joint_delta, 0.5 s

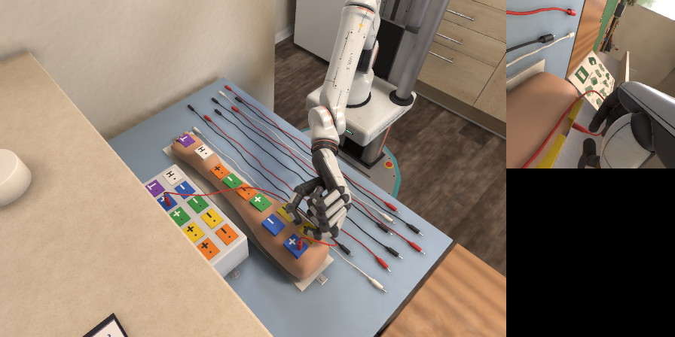R joints -25 14 120 146 41 105, 704 329 158, 97 2 -25, -2 100 0, 3, tips 24 50 155, 25 85 156, 9 62 102, -14 58 88, -31 57 80. Torso joints 362. Base. Camera 1013 553 860, -39 -48 -79, -74 67 -3

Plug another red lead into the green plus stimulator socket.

R720425587025713524505t500496501i500502500m500499504r500500505l500500503 B500500500
